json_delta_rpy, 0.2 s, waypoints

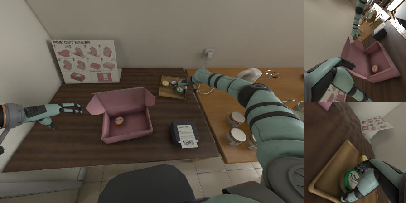R 644 -335 25, 12 -8 -99, 60 80 0, 69, tips 13 -1 104, 18 81 105, 3 81 105. L 389 249 231, 20 -8 -98, -48 86 -17, 81, tips 13 10 103, 17 -87 105, 3 -90 105. Base. Head -11 43. Camera 156 -15 579, 59 -14 -79, -19 -98 3

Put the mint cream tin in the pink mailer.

{"right": {"position": {"x": -1.1, "y": -0.1, "z": -3.2}, "rotation": {"roll": -0.1, "pitch": 0.0, "yaw": 0.0}, "index": {"index_x": 0.0, "index_y": 0.3, "index_z": -0.1}, "middle": {"middle_x": 0.0, "middle_y": -0.3, "middle_z": 0.0}}, "left": {"position": {"x": -0.3, "y": 0.5, "z": 0.0}, "thumb": {"thumb_x": -0.1, "thumb_y": 0.1, "thumb_z": 0.1}, "index": {"index_x": 0.0, "index_y": -1.9, "index_z": -0.2}, "middle": {"middle_x": 0.0, "middle_y": 0.2, "middle_z": 0.0}}, "base": {"forward": 0.1, "left": 0.0, "turn_left": 0.0}, "head": {"pan": 0.1, "tilt": 0.0}}
